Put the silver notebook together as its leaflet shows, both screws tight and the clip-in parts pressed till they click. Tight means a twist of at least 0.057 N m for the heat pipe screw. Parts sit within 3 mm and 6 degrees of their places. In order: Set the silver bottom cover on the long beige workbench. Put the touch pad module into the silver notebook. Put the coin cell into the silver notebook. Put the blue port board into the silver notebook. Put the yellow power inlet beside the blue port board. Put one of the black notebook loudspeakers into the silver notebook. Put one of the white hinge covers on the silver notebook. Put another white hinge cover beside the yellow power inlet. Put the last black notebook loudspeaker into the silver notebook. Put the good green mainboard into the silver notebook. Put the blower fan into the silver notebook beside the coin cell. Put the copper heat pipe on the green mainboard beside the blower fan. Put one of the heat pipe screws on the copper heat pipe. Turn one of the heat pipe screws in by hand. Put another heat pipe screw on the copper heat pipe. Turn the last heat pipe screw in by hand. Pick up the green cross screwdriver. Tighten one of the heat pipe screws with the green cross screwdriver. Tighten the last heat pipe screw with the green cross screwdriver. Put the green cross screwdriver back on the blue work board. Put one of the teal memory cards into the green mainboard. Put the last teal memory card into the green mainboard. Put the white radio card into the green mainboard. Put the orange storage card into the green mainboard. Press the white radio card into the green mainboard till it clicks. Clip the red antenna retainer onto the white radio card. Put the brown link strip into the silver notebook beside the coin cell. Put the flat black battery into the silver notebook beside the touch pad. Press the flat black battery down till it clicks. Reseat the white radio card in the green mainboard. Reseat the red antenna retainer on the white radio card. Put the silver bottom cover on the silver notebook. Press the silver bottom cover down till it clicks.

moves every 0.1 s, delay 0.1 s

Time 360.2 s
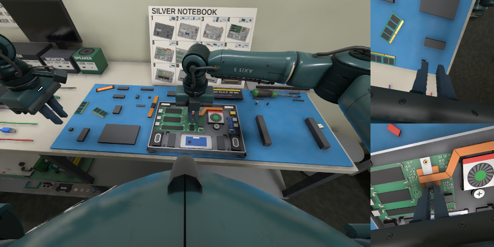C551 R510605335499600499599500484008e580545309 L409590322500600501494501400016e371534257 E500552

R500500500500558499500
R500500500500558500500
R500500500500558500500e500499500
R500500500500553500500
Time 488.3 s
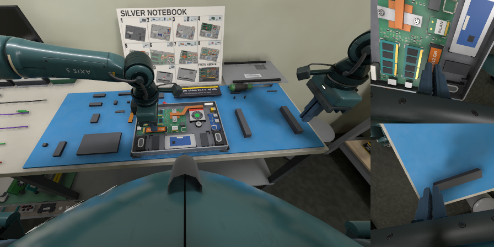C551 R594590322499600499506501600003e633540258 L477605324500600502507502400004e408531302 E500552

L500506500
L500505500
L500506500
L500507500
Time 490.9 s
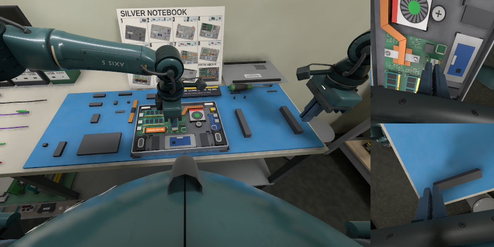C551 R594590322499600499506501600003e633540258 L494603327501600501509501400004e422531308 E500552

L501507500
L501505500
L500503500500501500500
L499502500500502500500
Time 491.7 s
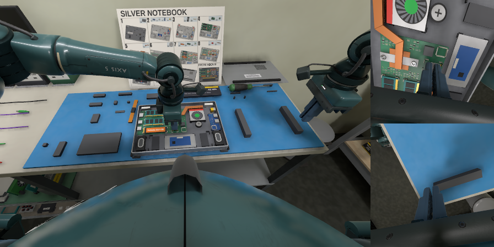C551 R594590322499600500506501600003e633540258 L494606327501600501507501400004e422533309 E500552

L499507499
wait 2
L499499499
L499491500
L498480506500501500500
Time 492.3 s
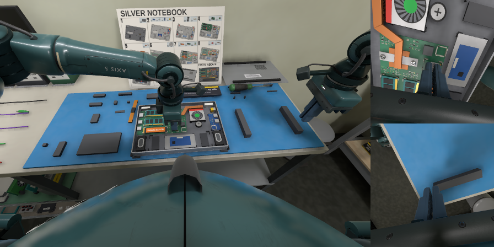C551 R594590322499600499506501600003e633540258 L494605326501600501507501400004e422533308 E500552

L495475514500504500500e496485497
L491482527500515500500
L487492538500527500513
L485498545500532500500
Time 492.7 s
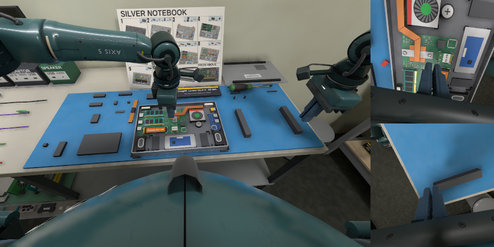C551 R594590322499600500506501600003e633540258 L491597335501600501491501400004e421529308 E500551

L484500550500533500500
L485502546500532500500
L487505537500528501500
L492511524501516501500
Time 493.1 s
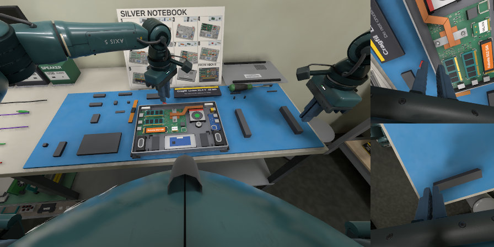C551 R594590322499600499506501600003e633540258 L484597355501600500446500416017e424533309 E500552

L497517512501506500500
L499512505
hold
L500500500
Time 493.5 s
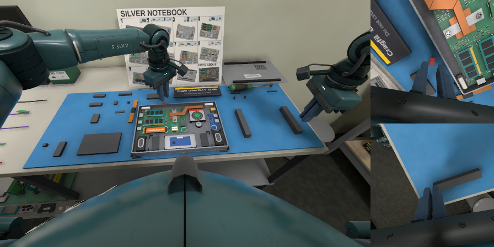C551 R594590322499600499506501600003e633540258 L483602360501600500438501421017e427537310 E500552

hold
L500501500
L500508500
L500515500
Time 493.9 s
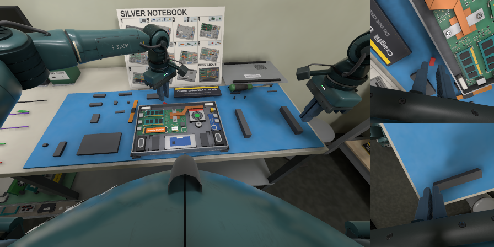C551 R594590322499600499506501600003e633540258 L483604360501600501438501421017e427537310 E500552

L500516500500501500500
L500513500
L500508500
L500504500
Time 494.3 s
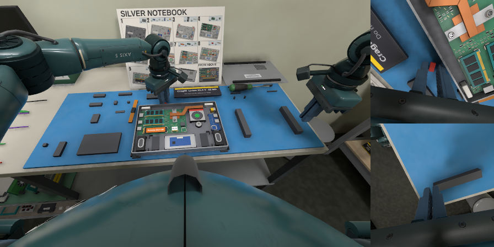C551 R594590322499600499506501600003e633540258 L483609360501600501438501422017e428540310 E500552

L500502500
L500501500500500500483
hold
hold
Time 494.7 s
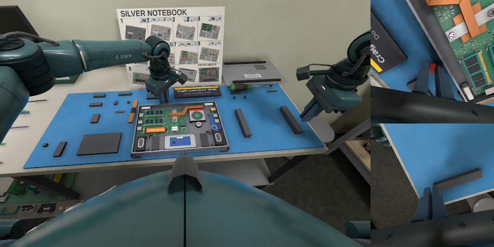C551 R594590322499600499506501600003e633540258 L483610360501600501438501422009e428540310 E500552

hold
L500499499
L500493499
L500485500
L501477498
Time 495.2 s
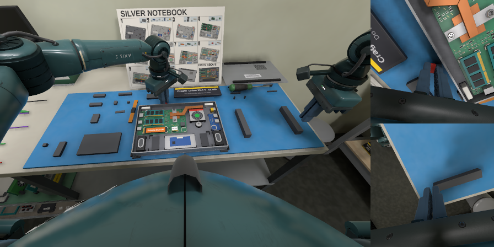C551 R594590322499600499506501600003e633540258 L483608360501600501438501422009e427539310 E500552

L502473494500498500500
L506477484500489500500
L510485473500479500500
L514493462500472500500e493487497
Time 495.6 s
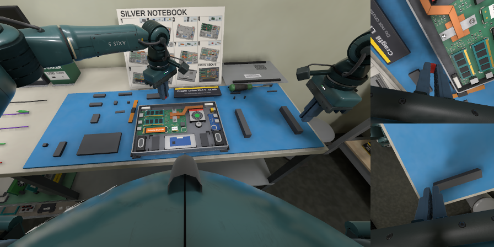C551 R594590322499600499506501600003e633540258 L484599357501600501443501418009e425534309 E500552

L516498457499468500500
L516500457499467500500
L514501462500469500500
L511503470500477500500
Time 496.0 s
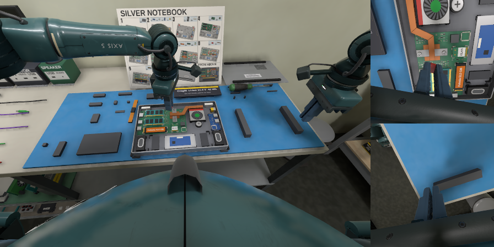C551 R594590322499600499506501600003e633540258 L491597337500600501491501400009e422529308 E500552

L508504479499487499500
L504503489
hold
L500501500500500500500
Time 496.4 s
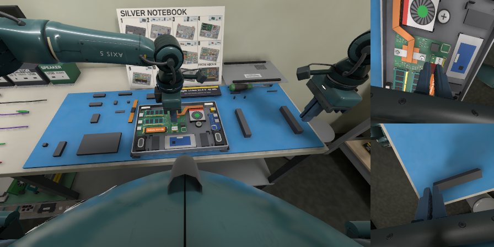C551 R594590322499600499506501600003e633540258 L494598329501600501508501400009e422529308 E500552

hold
L500501500
L500507500
L500514500500501500500
L500515500
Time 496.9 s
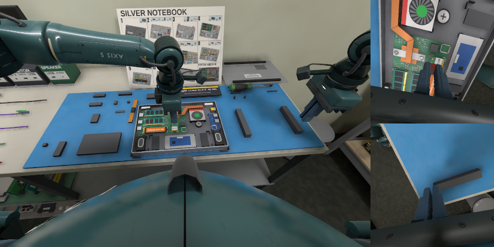C551 R594590322499600499506501600003e633540258 L494599329501600501508501400009e422529308 E500552

L500512500
L500508500
L500505500
L500504500
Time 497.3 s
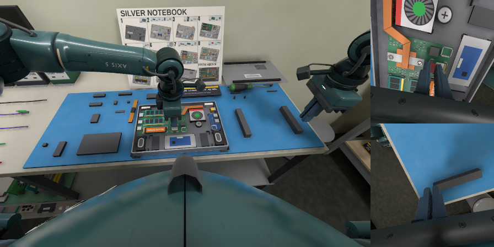C551 R594590322499600499506501600003e633540258 L494605329501600501508501400009e423532309 E500552

L500504499
L500505499
L499507499
L499509499
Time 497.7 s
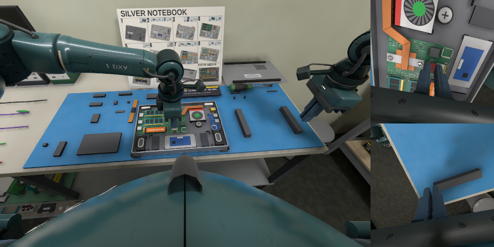C551 R594590322499600500506500600003e633540258 L494605329501600501508501400009e423533309 E500552

L499511499
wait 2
L499508498
L499506499
L499503499
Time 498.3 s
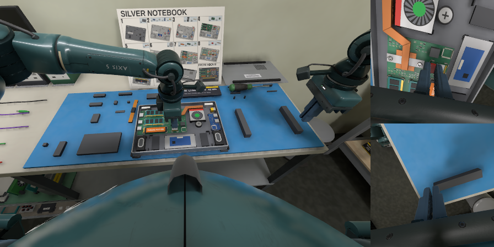C551 R594590322499600500506501600003e633540258 L494605329501600502508502400009e423533309 E500552

L500502499499500501510
L500501499499500501504
L500500500500500500500
hold
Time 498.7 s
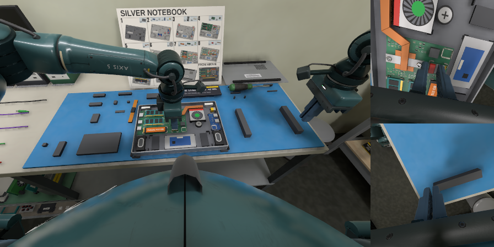C551 R594590322499600499506501600003e633540258 L494606329500600501508500400018e423533309 E500552

L500499500
L500492500
L498484501
L489480505
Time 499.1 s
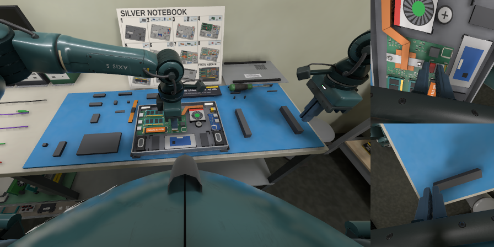C551 R594590322499600499506501600003e633540258 L494603329501600501508501400013e422531308 E500552

L478481511500501500500e484488493
L464488518500502500500
L453496524500502500520
L446500527499502500500
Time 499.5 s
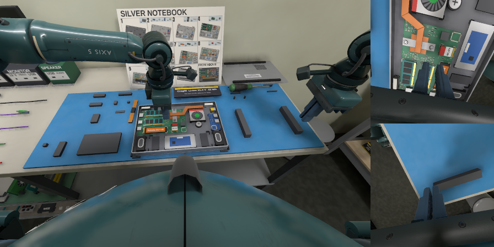C551 R594590322499600500506501600003e633540258 L485597334501600501506501400013e415528306 E500552

L446500527500503500500
L451501524500503501500
L456503521500502501500
L470509515
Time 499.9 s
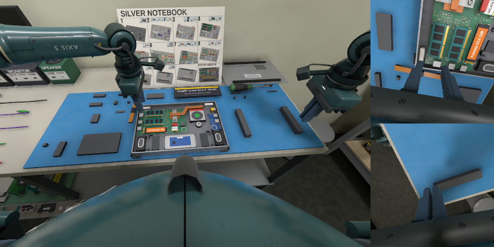C551 R594590322499600499506501600003e633540258 L460597347501600501502501400033e401531298 E500552

L483513509
L493510504
hold
L500500500
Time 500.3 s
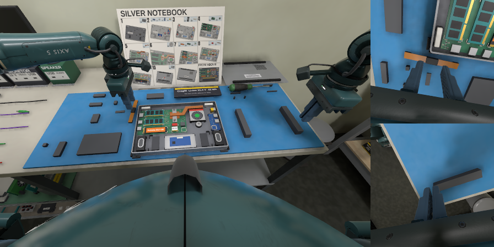C551 R594590322499600499506501600003e633540258 L453601350501600501501501400033e400533297 E500552

hold
L500501500
L500508500500501500500
L500515499
L500516500e501504501
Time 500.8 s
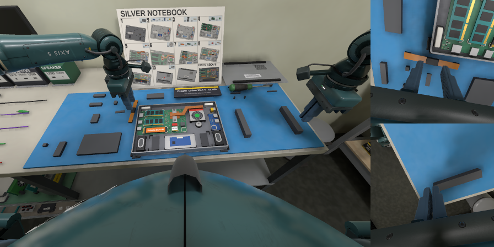C551 R594590322499600499506501600003e633540258 L453602350500600501501501400033e400534297 E500552

L500513500e501503501
L500508500e500503500
L500504500e500502500
L500501500e499500499
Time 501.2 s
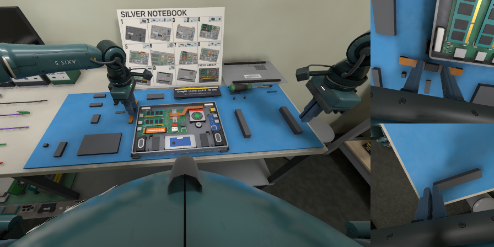C551 R594591322499600499506501600003e633540258 L453608350500600501501501400033e400536298 E500551

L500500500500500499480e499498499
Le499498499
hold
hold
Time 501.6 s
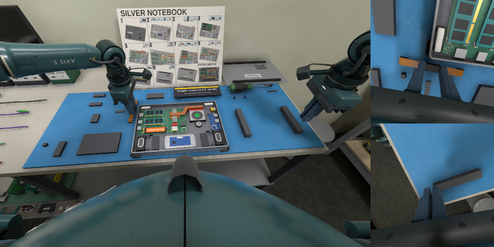C551 R594590322499600499506501600003e633540258 L453608350501600501501501400025e400535298 E500552

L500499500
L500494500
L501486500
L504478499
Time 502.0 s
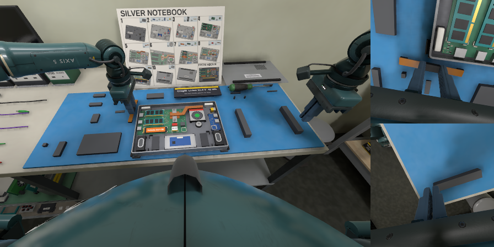C551 R594590322499600499506501600003e633540258 L453606350501600501501501400025e400534297 E500552

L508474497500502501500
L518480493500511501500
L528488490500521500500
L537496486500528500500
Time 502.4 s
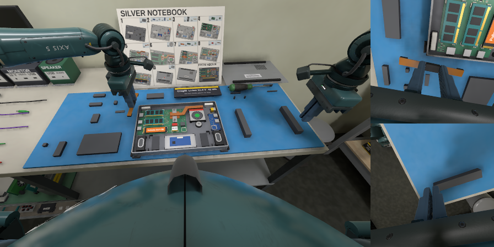C551 R594590322499600499506501600003e633540258 L458597348501600501489501401025e403530299 E500552

L545499483500532500500
L548500482500533500500
L549500482500534500500
L548500482500533500500
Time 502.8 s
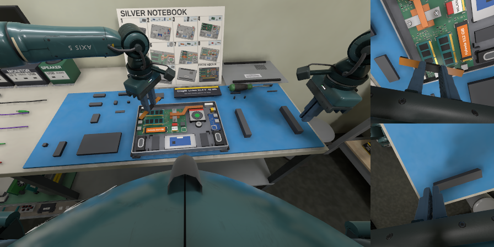C551 R594590322499600499506501600003e633540258 L478596340501600501444501417025e414530305 E500552

L549500482500533500500e535499513
L548500482500533499500e538499512
L547500482500533499500
L542501484500533500500
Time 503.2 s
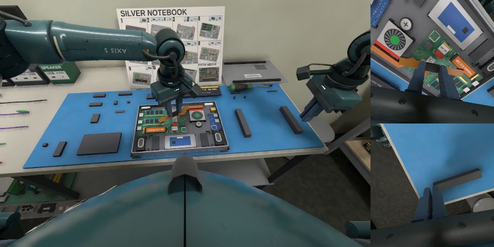C551 R594590322499600499506501600003e633540258 L499597332501600501411501455025e429531310 E500552

L535501487500531500500
L527502490500519500500
L520504493500508500500
L511503496
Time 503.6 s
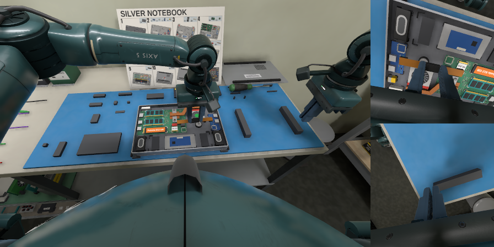C551 R594590322499600499506501600003e633540258 L512597327501600501401501490025e439532311 E500552

hold
L500500500500500499500
hold
L500501500499500500500
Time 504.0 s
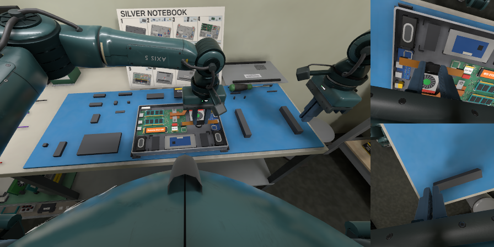C551 R594590322499600499506501600003e633540258 L515598326501600501400501492025e442532312 E500552

L500507500495500500500
L499514500492500499500
L499515500494500499500
L500511500498500499500
